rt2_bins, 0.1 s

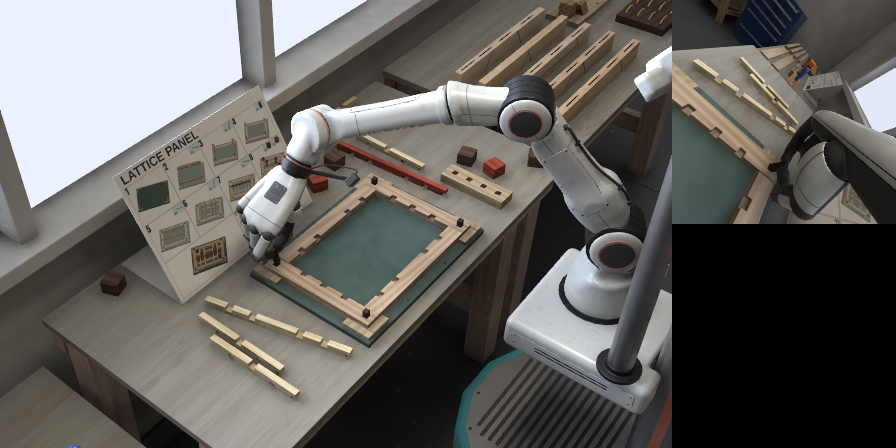R 627 423 42, 17 1 -99, -4 100 0, 0, tips 24 51 154, 26 79 156, 9 64 89, -14 61 80, -31 59 73. Base. Camera -312 1368 1318, 47 -58 -67, -78 -63 0

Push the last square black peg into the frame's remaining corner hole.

0 129 128 127 128 128 128 255 128 128 128 128 128 128 128 128 128 128 128 128 128 128 128 128 128 128
